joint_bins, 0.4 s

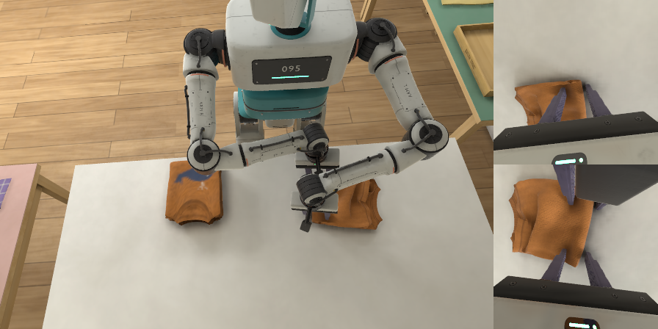R joints 76 3 -94 106 67 -79 114, 321 111 22, 8 20 -98, -16 -97 -21, 47. L joints 83 17 -97 91 81 -93 -116, 443 89 20, -1 21 -98, -18 -96 -21, 50. Torso joints 317. Base. Camera 716 -94 1006, -42 -4 -90, 2 100 -5

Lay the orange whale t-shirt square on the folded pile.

127 127 127 126 127 129 127 84 127 129 128 129 127 129 128 83 128 128 128 128
